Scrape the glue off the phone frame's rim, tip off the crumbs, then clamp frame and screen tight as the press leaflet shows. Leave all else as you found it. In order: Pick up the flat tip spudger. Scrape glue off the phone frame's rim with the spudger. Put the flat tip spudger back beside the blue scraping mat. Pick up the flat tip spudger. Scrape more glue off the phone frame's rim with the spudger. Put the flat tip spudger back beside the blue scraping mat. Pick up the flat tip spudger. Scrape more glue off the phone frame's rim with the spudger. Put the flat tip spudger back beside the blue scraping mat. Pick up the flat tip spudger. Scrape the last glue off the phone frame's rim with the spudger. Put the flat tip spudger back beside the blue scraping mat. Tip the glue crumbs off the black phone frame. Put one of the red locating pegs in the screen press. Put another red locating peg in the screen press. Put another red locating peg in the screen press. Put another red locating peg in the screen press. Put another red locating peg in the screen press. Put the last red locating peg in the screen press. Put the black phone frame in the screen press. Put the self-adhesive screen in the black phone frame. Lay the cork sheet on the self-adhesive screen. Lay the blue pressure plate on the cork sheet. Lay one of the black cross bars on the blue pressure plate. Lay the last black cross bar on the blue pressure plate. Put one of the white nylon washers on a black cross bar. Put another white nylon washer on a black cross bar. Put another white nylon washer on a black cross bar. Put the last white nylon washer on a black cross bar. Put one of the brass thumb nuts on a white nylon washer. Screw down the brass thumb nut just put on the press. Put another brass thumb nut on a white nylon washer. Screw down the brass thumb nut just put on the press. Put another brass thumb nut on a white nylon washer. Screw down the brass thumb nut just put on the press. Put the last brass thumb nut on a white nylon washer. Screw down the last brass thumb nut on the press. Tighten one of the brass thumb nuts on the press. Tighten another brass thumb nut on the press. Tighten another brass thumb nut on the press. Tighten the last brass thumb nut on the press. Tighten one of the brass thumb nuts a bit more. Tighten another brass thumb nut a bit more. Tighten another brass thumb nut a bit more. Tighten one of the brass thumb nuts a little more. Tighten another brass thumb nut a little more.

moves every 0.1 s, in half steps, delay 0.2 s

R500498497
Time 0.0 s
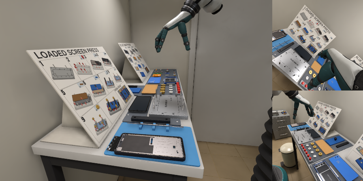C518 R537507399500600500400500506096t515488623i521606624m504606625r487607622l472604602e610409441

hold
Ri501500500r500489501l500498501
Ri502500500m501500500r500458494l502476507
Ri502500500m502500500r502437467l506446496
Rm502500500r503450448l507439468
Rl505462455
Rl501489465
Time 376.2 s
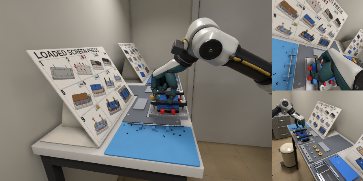C518 R519546362498600501425498567020t515520624i515568625m507543574r490540566l478539559e610530330

R497494530
R506494530i499505500
R509496524i498505500
hold
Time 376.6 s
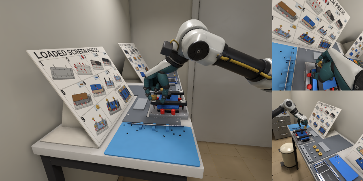C518 R514546365498600500425499566021t515520624i517570625m507543574r490540566l478539559e607527333

Ri498498500
hold
Ri500497500
Ri500496499
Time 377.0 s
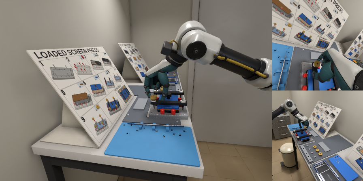C518 R515546369498600501425498566024t515520624i514576626m507543574r491540566l478539559e608527335

Ri501495499
hold
R502496496i501495500
Ri501495500
Ri501494499
hold
Ri502493499
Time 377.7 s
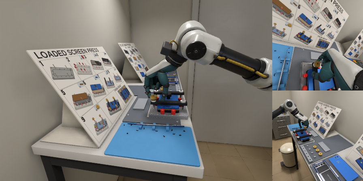C518 R515546368498600501425498566024t515520624i514575626m507543574r490540566l478539559e607527335

R510496499
R521494502i502493499
R531496501i501492499
R536496492i500490499
R531496477i500488499
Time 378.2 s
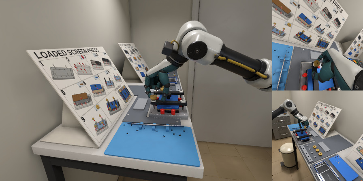C518 R516546369498600501425498566024t515520624i516577626m507543574r491540566l478539559e608528335

R520498465i501488499
R502498460i502490499
R486498464
R477498478i501501500
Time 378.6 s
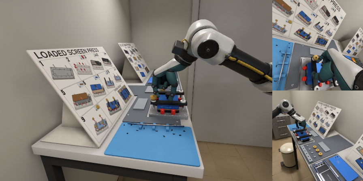C518 R522546367498600501426498567021t515520624i514570625m507543574r490540566l478539559e612533333

R473496495i499506501
R474496507i499507501
R479496519
R490496528i499506500
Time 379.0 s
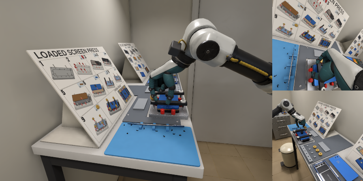C518 R518546362499600501425498566020t515520624i516567625m507543574r490540566l478539559e609530330

R504496531
R517496530i498507501
R532496523
R536496507
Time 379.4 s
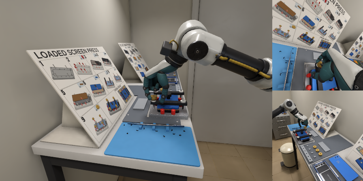C518 R514546366498600500425498566022t515521624i516573625m507543574r491540566l478539559e607527333

R536498489i500496499
R525498474i500495499
R511498465i501495499
R496496463i501493500
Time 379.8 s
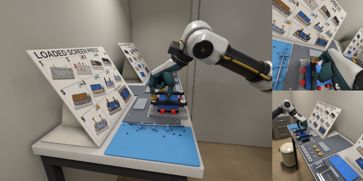C518 R521546369498600501425498566025t515520624i514578626m507543574r490540566l478539559e611531335

R480496464i502493500
R469498472i501497500
R466500493i501502500
R471498510i500503500
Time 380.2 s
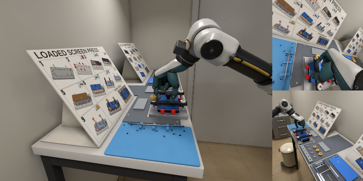C518 R521546363498600501426498567021t515520624i515569625m507543574r490540566l478539559e611532331

R483494523i500503501
R496494528i500503501
R509494530i499504501
R521496529i498505500
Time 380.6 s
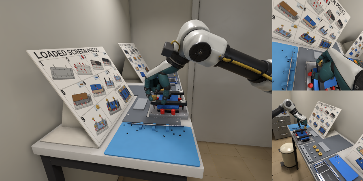C518 R515547364499600501425499566021t515520624i516570625m507543574r490540566l478539559e607527332

R535498520
R536496510i498497499
R529496505i499495499
R519486512t500504500i501497500
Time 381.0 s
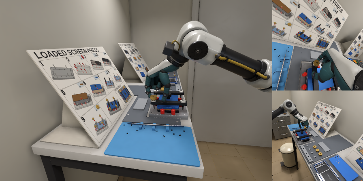C518 R517546369498600501425498566025t515520624i515579626m507543574r490540566l478539559e609529336

R512470525t501509499i502494500m500500498r500500498l501500499
R511464547t501511498i502492499m500500497r500500497l501501497
R517474574t500501500i500498500m500500501r500500501l500500501
R521488594t499494501l500500502
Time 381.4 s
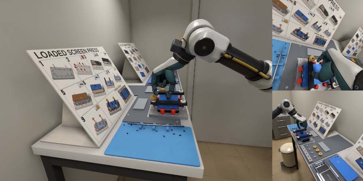C518 R522544373498600501425498566019t515524624i515573625m507543573r491540565l479539559e611531338

R521494600i499503501l500500502
R520496599
R521496597
R523496599
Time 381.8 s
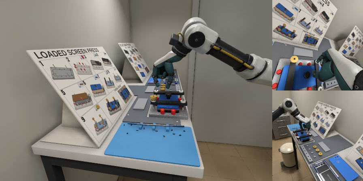C518 R525541391499600501425498566018t515524624i515571625m507543574r491540566l479539559e613529352

R521496600
R520506596
R518522584
R514536563
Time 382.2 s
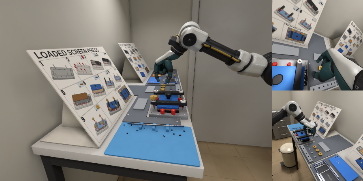C518 R529541412499600501425499566020t515522624i515572626m507543574r491540566l479539559e616525366

R511540536
R507534513
R503518503
R503506500
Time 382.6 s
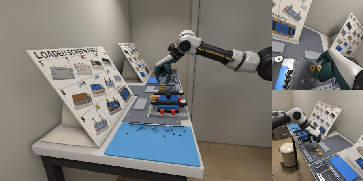C518 R532549426499600500425499566020t515522624i515572626m507543574r491540566l479539559e619523373

R501498499
hold
hold
hold
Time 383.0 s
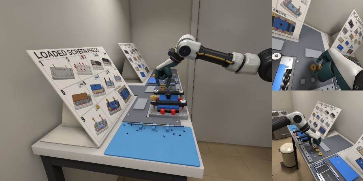C518 R532552427498600501425498566020t515522624i515572626m507543574r491540566l479539559e620524373

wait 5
R504494499
hold
hold
hold
R501514499
R500530500
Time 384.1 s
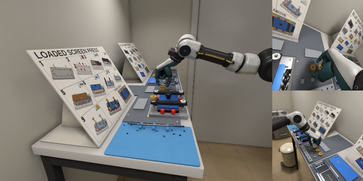C518 R532551427498600501425498566020t515522624i515572626m507543574r491540566l479539559e620524373

R499530499
R501516499
R503506497
R503500497
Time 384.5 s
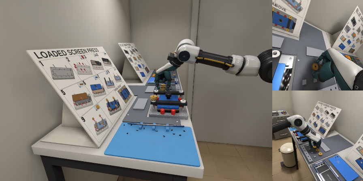C518 R532557427499600501425498566020t515522624i515572626m507543574r491540566l479539559e620525373

hold
Rt500506500i500494500
hold
Rt500506500i500494500
Rt500505500i500495500
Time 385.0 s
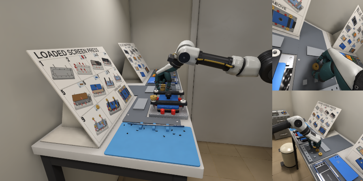C518 R532558427498600501425498566018t515523625i515570626m507543574r491540566l479539559e621525372

Rt500503499i500495499r500500499
Rt501507498i501492498m500501498r500500498l500500498
Rt501511497i502488496m500500497r500500497
Rm500500497r500500497l501500497
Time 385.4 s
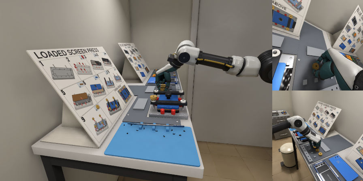C518 R532558427498600501425498566010t515529625i515565626m507543574r491540566l479539559e621525372

R503498497t501512497i502489497m500500497r499500497
Rm500500497r499500497l501501498
Rm500500497r500500497l500500498
Rm500500497l500500498
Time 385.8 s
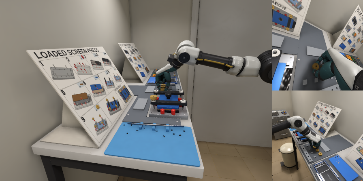C518 R532558427498600501425498566009t515529624i516563625m507543571r490540563l479539556e621525372

Rm500500497r500501497l500500498
hold
R502482496m500500497r500501497l500501498
R502458493
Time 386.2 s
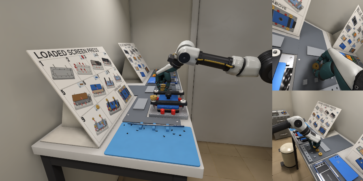C518 R532558427498600501425498566009t515529624i516563625m507544566r490541559l479540554e621525372

R504432483
R506418468m500501499r499501499l500501499
R508426444
R511452417
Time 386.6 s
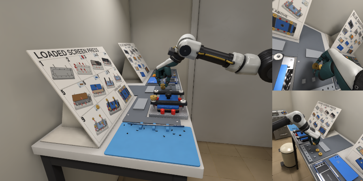C518 R532549425498600501425498566009t515529624i516564625m507544564r490541557l478541552e620524373

R513478401
R513492396
R512496394
R513496393
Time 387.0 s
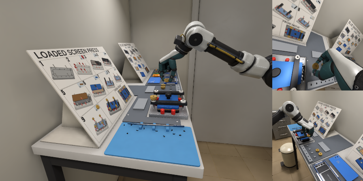C518 R534541408498600501425498566010t515529624i516564625m507545563r490542556l478542551e620529368

R513496393
R513496396
R511496397
R510494401
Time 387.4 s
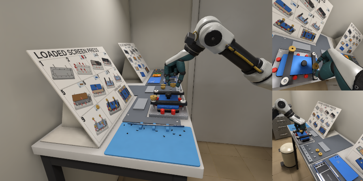C518 R536541386498600501425498566010t515529624i516564625m507545563r490542556l478542551e620536354

R511500417
R510510442
R507514466
R502508482
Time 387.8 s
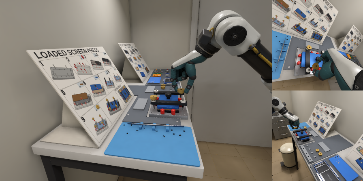C518 R538541368498600501425498566010t515529624i516564625m507545563r490542556l478542551e619540337

hold
R502498496
hold
hold
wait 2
